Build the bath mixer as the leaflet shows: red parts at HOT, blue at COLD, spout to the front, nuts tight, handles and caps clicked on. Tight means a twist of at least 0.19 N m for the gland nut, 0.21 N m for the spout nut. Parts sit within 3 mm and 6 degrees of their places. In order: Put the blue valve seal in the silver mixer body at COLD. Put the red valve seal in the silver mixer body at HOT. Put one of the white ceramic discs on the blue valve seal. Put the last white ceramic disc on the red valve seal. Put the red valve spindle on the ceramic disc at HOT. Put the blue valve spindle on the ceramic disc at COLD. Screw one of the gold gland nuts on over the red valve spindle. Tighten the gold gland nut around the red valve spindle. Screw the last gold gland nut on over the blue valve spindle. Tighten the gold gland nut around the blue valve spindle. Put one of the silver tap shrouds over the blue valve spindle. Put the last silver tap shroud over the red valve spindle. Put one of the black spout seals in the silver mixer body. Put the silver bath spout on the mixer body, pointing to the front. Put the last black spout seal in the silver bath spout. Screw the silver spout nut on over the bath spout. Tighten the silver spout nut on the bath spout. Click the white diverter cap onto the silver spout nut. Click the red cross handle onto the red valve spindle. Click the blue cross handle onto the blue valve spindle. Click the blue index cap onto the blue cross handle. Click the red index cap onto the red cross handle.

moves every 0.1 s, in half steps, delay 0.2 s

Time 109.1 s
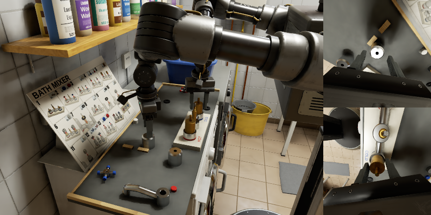C528 R540618477500600500401500485046e548520530 L490619436500600500480500598061e503523382

R500500500499378502500
R500500500500378500500
R500498500500376500500
R500498500500384500500e501484493
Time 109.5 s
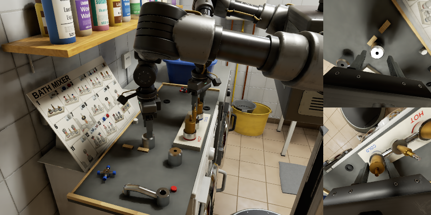C528 R540618477500600500445500416046e549518529 L490619436500600500480500598061e503523382

R502500501499424502500
R502500501500470500483
R500500500
R500500500500500500500
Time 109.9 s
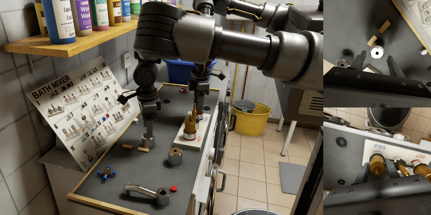C528 R540618477500600500517500401046e549516528 L490619436500600500480500598061e502523382

R500500500
hold
hold
hold
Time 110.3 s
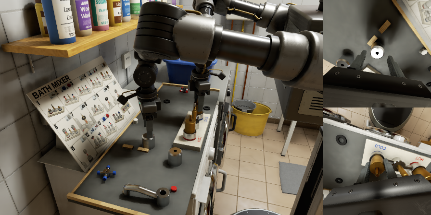C528 R540618477500600500519500402038e549516528 L490619436500600500480500598061e502523382

hold
R500502500
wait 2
R500502500500542500500
R500502500500584500500
R500502500500606500500e499510504
R500502500500610500500
R500502500500610500500
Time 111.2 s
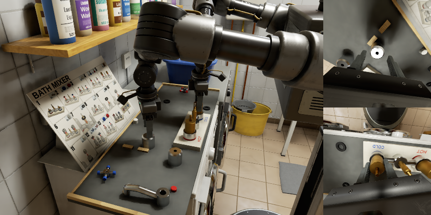C528 R540618477500600500492500400038e549517529 L490619435500600500480500598061e502523382

R500502500500610500500
R500502500500610500500e499510504
R500502500500606500500
R500502500500592500500
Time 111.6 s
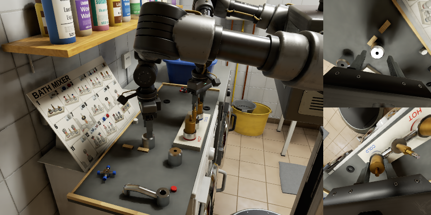C528 R540618477500600500426500433038e548519530 L490619436500600500480500598061e502523382

R500502500500574500500
R502502501500558500500
R502502501500544500500
R502502501500534500500
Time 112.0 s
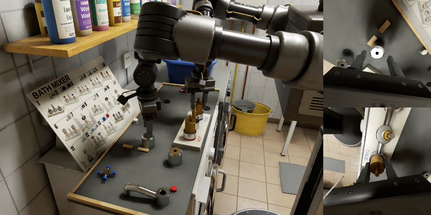C528 R540618477500600500401500490038e548521531 L490619436500600500480500598061e503523382

R502502501500526500500
R500500500500516500500
hold
hold
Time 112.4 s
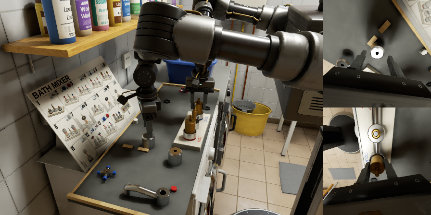C528 R540618477500600500401500514038e548522531 L490619435500600500480500598061e503523382

R500500500500502500514 L500510500
R500500500500502500511 L500520500
L500536500
L500542500
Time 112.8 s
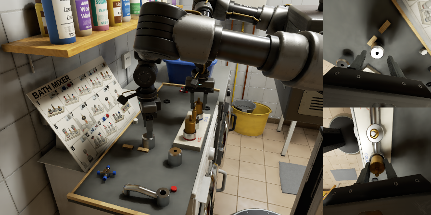C528 R540618477500600500401500516038e548522531 L490619436500600500480500598061e502523382

L500540500
R500498500 L500530500
R502486501 L500516500
R502472501e507472501 L503506500500500500477
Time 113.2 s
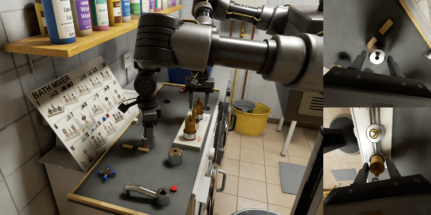C528 R540618477500600500401500517049e548522531 L490627436500600500480500598061e502528383

R502456501500500500504 L502498501
R502448507
R503458527
R503478551500502500497 L500500500
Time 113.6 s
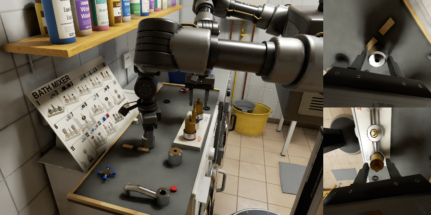C528 R540613477500600500401500517049e549518531 L490629436500600500480500598054e502530383

R504494578
R504500599 L500498500
R506502612e557500593 L500486500
R507502613e563500589 L503468503
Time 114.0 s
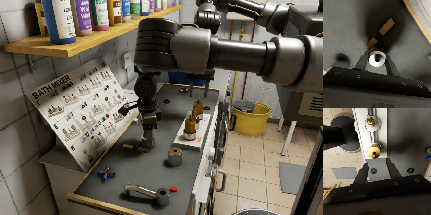C528 R541608486500600500402500518050e555514540 L490629435500600500480500598046e502530383

R509502611500502500500e566502582 L514440512
R509502611e570506578 L528422522
R507502613e573506572 L549422541
R507502613 L570436556
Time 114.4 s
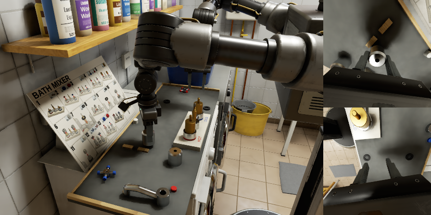C528 R542608509500600500402500518050e567514559 L491623436500600500480500598046e502526383

R505502603 L582458567
R505502592 L586470572
R503508564502502501500 L584466568e523470568
R501512535 L578450563e530456563
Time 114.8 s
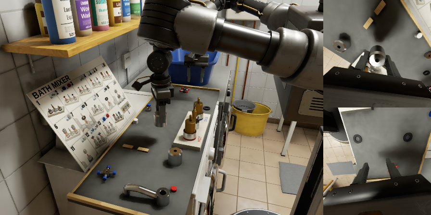C528 R543609531500600499402500518050e581516572 L503610446500600500480500598046e505518390

R501510511 L570430556e541432557
R500506503 L564422551e544428547
L555424543
R500502500 L549440538
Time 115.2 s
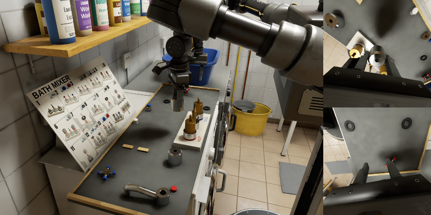C528 R543611540500600500402500519050e587518576 L519601460500600500480500598046e511509403

L542470534
L540500533
L548520539
L555528546
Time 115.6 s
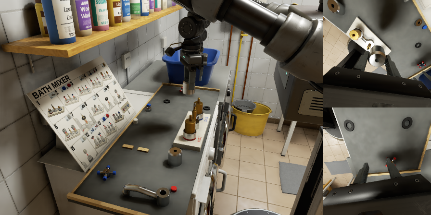C528 R543611540499600500402499519050e586518576 L529589468500600500479500598046e518500410

R501500498 L546544538
L527556524
L509556508
L502542501
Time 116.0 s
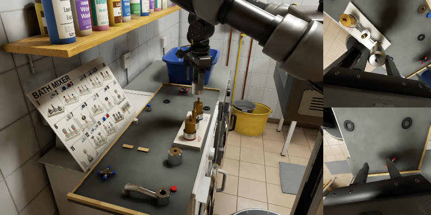C528 R543611540499600500402500519050e586518576 L539595476500600500480500598046e521504421

L500524497
L501512498
hold
hold
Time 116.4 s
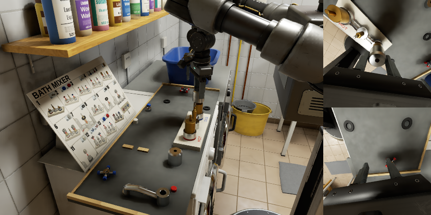C528 R543611540500600500402500519050e586518576 L540604477500600500480500598046e520511424

L500500500
hold
hold
hold
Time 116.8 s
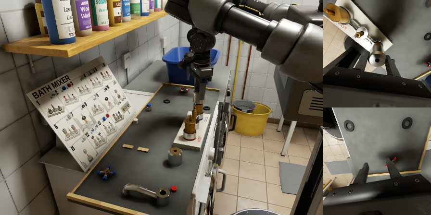C528 R543611540499600500402500519050e586518576 L540604477500600500480500598046e520511424

L500500500
L500504500
L500510500
L500512500
L500512500
L500510500
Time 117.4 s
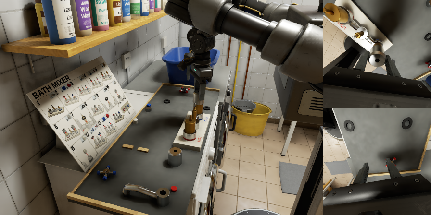C528 R543611540499600500402500519050e586518576 L540605477500600500480500598046e520512424

L501512498e502502504
L501512498
L500512500
L500510500
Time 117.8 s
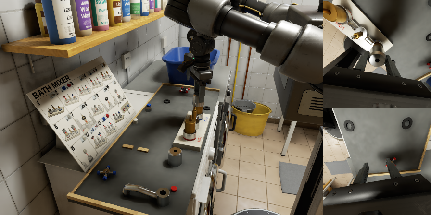C528 R543611540499600500402500519050e586518576 L540608477500600500480500598046e520514425

L500510500
L500512500
L500512500
L498512499
